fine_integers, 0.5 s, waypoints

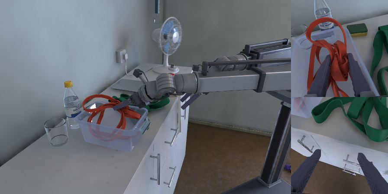R 609 -215 85, 61 -28 -74, -51 -86 -9, 80. L 910 -230 134, 51 -67 -54, -81 -58 -4, 33. Camera 1118 504 529, -36 -83 -43, -91 41 -2
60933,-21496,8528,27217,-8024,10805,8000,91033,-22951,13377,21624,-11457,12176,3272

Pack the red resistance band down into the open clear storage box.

60928,-21490,8536,27216,-8026,10812,8000,90672,-21444,9886,23458,-11725,10317,2340
